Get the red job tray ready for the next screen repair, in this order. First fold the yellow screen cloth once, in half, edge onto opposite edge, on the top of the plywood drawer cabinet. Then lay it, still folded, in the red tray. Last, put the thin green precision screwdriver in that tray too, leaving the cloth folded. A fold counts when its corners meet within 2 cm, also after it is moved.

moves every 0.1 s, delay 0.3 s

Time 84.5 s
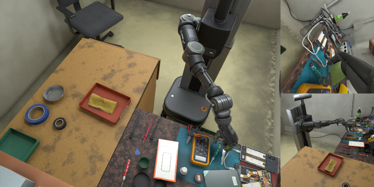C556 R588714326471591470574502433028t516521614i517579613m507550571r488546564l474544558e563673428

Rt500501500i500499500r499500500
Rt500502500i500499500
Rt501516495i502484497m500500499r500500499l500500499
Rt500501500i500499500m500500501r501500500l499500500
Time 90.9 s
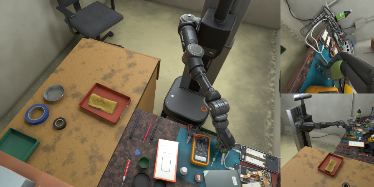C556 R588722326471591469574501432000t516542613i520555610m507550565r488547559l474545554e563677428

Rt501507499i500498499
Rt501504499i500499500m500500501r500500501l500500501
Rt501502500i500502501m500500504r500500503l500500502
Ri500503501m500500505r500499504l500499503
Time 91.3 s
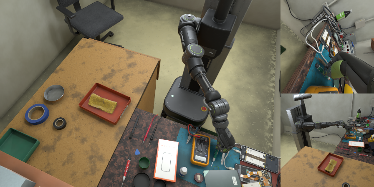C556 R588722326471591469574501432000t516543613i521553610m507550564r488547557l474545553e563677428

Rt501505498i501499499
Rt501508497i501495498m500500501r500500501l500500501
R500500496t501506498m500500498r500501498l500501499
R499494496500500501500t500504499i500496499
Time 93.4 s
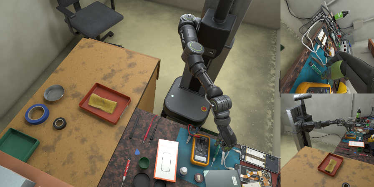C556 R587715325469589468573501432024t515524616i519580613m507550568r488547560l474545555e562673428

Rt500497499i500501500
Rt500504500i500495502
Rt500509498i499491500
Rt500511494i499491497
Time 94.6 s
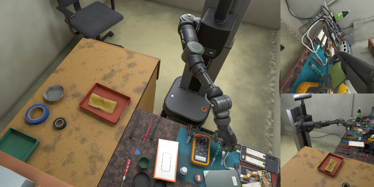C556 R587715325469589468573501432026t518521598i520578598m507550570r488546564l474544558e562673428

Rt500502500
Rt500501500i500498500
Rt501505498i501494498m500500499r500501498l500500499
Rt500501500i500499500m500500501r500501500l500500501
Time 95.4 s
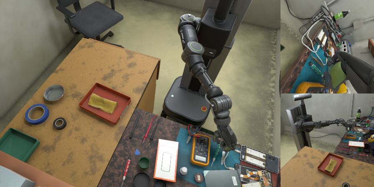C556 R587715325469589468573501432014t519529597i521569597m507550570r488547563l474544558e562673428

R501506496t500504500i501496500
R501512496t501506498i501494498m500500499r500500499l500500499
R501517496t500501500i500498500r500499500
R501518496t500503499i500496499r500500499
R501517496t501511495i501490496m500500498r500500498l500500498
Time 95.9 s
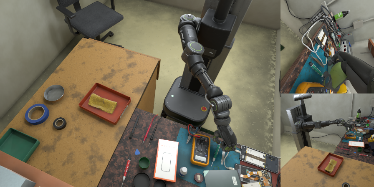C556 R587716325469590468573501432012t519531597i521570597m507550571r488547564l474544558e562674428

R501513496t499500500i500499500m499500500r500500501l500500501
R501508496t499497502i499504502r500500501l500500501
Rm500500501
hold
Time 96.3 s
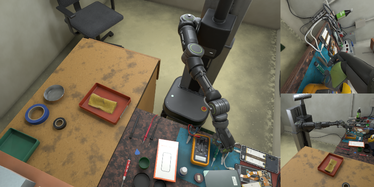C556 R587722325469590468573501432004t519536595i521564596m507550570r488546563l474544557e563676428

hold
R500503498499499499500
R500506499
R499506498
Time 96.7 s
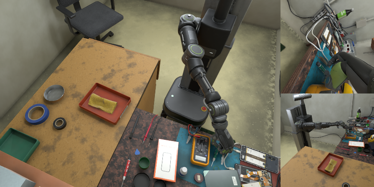C556 R587724325469589468573501432009t518534597i521568598m506550570r488546564l474544558e563677428

hold
hold
R501501497
hold
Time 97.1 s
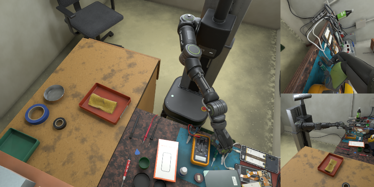C556 R587725325470589467574500432009t518533597i521568598m507550570r488546564l474544558e560677428

R500502497
R500505497
R500507497
R500507497
R500505497
R500504497
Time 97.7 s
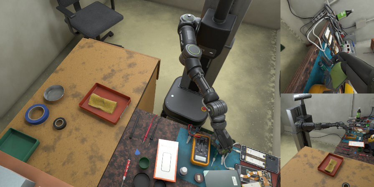C556 R587725325470589467574500432009t518533597i521568598m507550570r488546564l474544558e560677428

hold
hold
hold
hold
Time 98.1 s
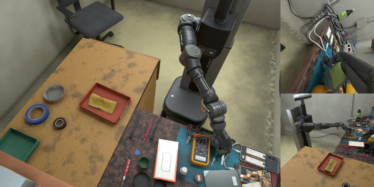C556 R587727326470589467574500432009t518533597i521568598m507550570r488546564l474544558e560678428

R501502497
R501503497
hold
R500503497
hold
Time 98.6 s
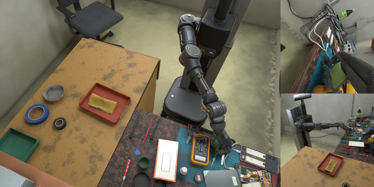C556 R587727326470589467574500432009t518533597i521568598m507550570r488546564l474544558e560678428

hold
Ri500501499
hold
hold
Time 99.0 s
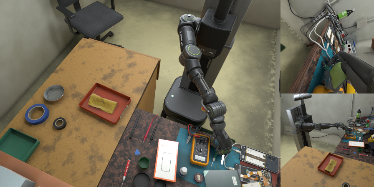C556 R587728326470589467574500432009t518533597i521568598m507550570r488546564l474544558e560678428

hold
R501502496
R501503496i500500501
hold
R501503497
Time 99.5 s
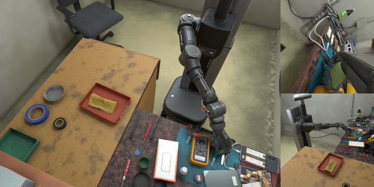C556 R587728326470589467574500432010t518533597i521568597m507550570r488546564l474544558e560678428

hold
R500503497
hold
hold
Rt500504500i500495500
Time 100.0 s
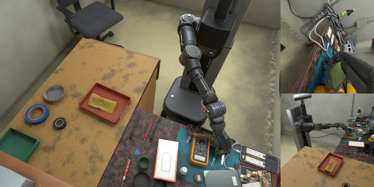C556 R587728326470589467574499432010t518533597i521568597m507550570r488546564l474544558e560678428

hold
Ri501495499
Ri501495499
Ri501495499
R500502497t500497500i500499500
Rt501500499i500499499r500500499l500500499
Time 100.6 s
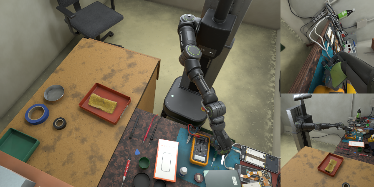C556 R587728326470589467574499432004t518536597i521564597m507550570r488546564l474544558e560678428

Rt501502497i500498498m500500497r500500497l500500498
Rt501504498i501496498l501500498
Rl501500498
Rm500500497r500500498l501500498
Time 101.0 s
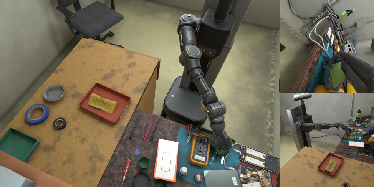C556 R587728326470589467574499432004t518535597i521562597m507550570r488546563l474544558e560678428

Rr500500498l500500498
Rm500500497r500500498l500500498
R501503497501500499500r500500498
R502503500503500498500
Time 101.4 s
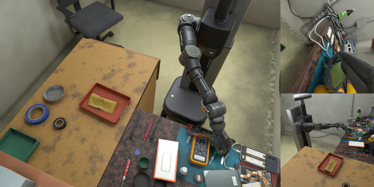C556 R587728326470589467574500432003t519536597i522561596m507550567r488546560l475544555e560678428

R503502503505499497500m500500498r500501498l500501499
R503502505507498496500
R503502506507498495500
R503502506508498495500t500503499i500498499
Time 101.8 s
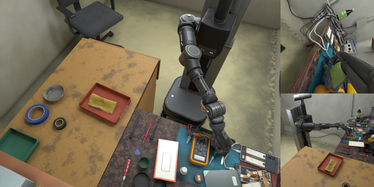C556 R587728326472591469573500432003t519536597i522561596m507550564r488546558l475544553e560678428

R502502506508498495500t500502499m500500502r500500501
R501502505508498495500l500500501
R500501505507499495500m500500502r500500502
R499501505507499495500
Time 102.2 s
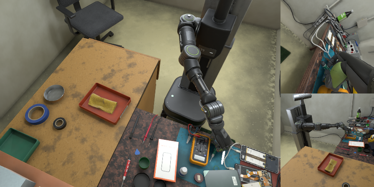C556 R588729330478595476575501434003t519536597i522561596m507550562r488547557l475545552e560679428

R499501505507499496500
R500501502505499497500
hold
hold
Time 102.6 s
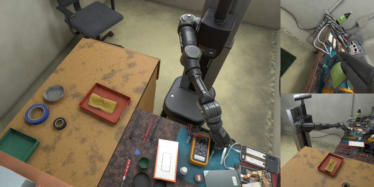C556 R588729334486598487577502436003t518536597i522561596m507550565r488547559l475545553e561679428

R500502496
hold
Rt500501500i500499500
Rt500499500i500499500
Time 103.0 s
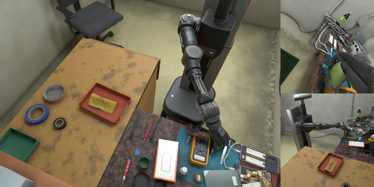C556 R588729335488599489577503437003t518536597i522561596m507550565r488547559l475545553e562679428

Ri500501500
Rt500498500i500502500
Rt500497500i500503500
hold
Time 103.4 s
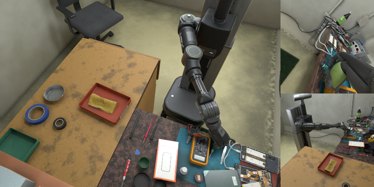C556 R588729335488599489577503436003t518536597i522561596m507550565r488547559l475545553e562679428

Rt500499501i499504501m500500502r500500502l500500501
Rt500501501m500500504r500499503l500499503
Rm500500504l500499503
Rm500500503r500499503l500499503
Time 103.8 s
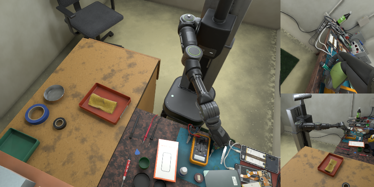C556 R588729335488599489577503436007t518533597i522564596m507550565r488547559l475545553e562679428

hold
Rr500500501l500500501
hold
hold
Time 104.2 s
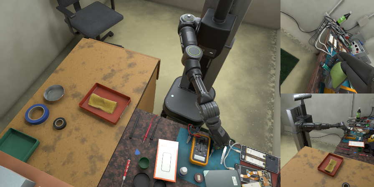C556 R588729335488599489577503436008t518534598i521567597m507550569r488546563l474543557e562679428

R500502495
R500503494t500500499
R500504495
hold
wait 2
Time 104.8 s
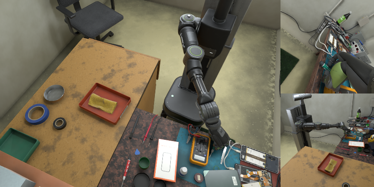C556 R588729335488599489577503437008t518534597i521567597m507550569r488546563l474544558e565680428

hold
Rt500504501i500496500m500500501
hold
Ri501495499
R501502495i501495499
Rt500497500i500499499
Rt500500499i500498499m500500499
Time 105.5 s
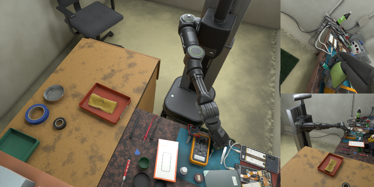C556 R588729335488599489577503437004t518537597i521564597m507550570r488546563l474544558e565680428

R501503495t501502498m500500497r500500498l500500498
Rt501504498i501497499
Rm500500497r500500498
Rm500500497r500500498l501500498
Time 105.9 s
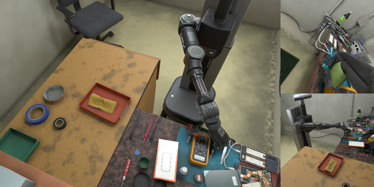C556 R588729335488599489577503437004t518536597i522562596m507550570r488546563l474544558e565680428

Ri500497499r500500498
Rm500500497r500500498l500500498
Rr500500498
hold
hold
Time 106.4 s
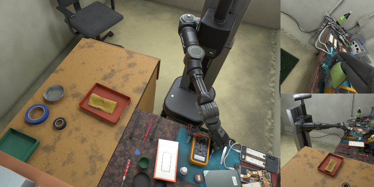C556 R588729335488599489577503437003t518536596i522561596m507550565r488546559l475544554e565680428

R501501495m500500499r500501498l500501499
R501500495
R501498495
R500496496t500502499i500498499e489496500
R500495496t500502500i500499499m500500501r500500501
R499495496m500500502l500500501
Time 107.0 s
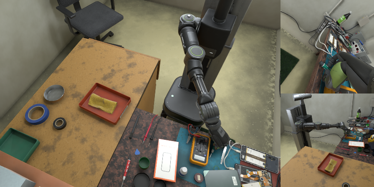C556 R588729335488599489577503437003t519536596i522561596m507550563r488547557l474544553e566680428

R500494495r500500502
R500495496t501502499m500500502
R501497496
hold
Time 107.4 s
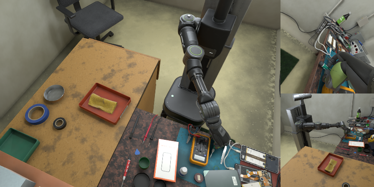C556 R588727335488599489577503437003t518536597i522562596m507550563r488547557l474545553e564679428

hold
hold
R499493496
R498485496
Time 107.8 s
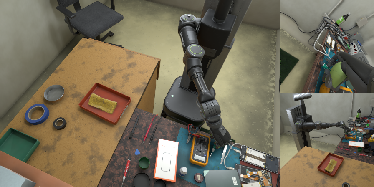C556 R588725335488599489577503437003t519537597i522562596m507550565r488547559l474545553e564678428

R497477496499500500500
R497474496
R493473498499500501500
R488475499
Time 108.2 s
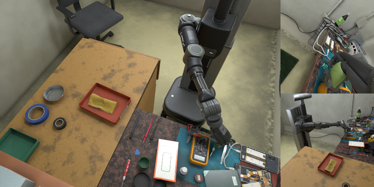C556 R587721335488599489577503436003t519537597i522562596m507550565r488547559l474545553e562675428

R480479502499501500500
R473484505498501500500
R463490510497501500500e443492518
R455495513497502500500
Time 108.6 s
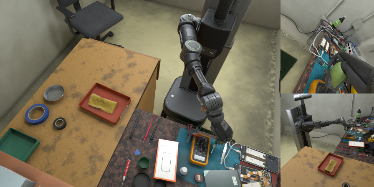C556 R585711335487598488577503436003t519537597i522562596m507550565r488547559l474545553e558671429

R451498515497502499500
R450500517497501499500
R450500519497501499500
R449501520497501500500e460504533
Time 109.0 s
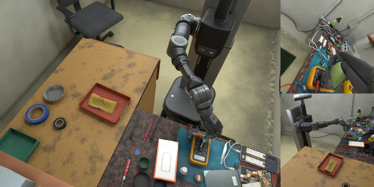C556 R571706339486598484576500435003t519537597i522562596m507550565r488547559l474545553e540667434

R449502521497500500500e465506532
R448503523497499499500e468509534
R447503524498499499500e472509536
R446503525498500499500t500503498i500498499
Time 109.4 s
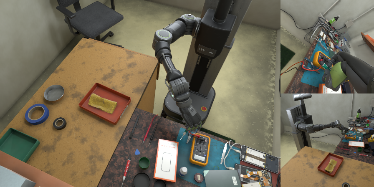C556 R550706347487597479574496433003t519537597i522562596m507550565r488547559l474545553e523667445

R447504525498499499500i500497499
R448504525498499499500m500500499r500500499
R448504525497499499500
R447504526497500499500
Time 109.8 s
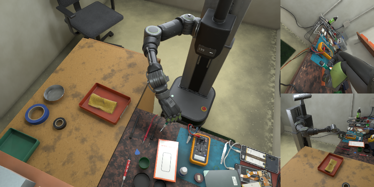C556 R529707357488596475575492434003t519537597i522562596m507550565r488547559l474545553e512671458

R446504526498500499500e491511521
R447504525498499499500
R447505525498499499500
R448504525497499499500
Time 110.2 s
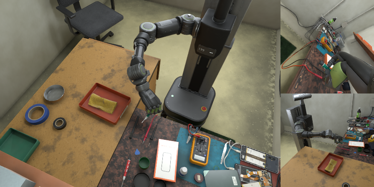C556 R508708367490595470575488435002t519537596i522562597m507550565r488547558l474545553e506673468

R452504524497500499500
R458505520498500499500
R466508516499500499500m500500499l500500499
R474513511499499500500t501504499
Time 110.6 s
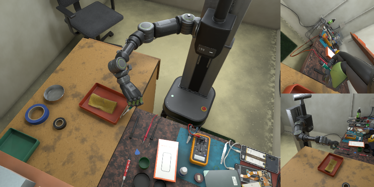C556 R486709378492594467576484437002t519537596i522561597m507550564r488547558l474545553e505676472

R484520507499500500500r500500499
R491525504
R496525501500500499500t500504498m500501499
R499522499i501496498
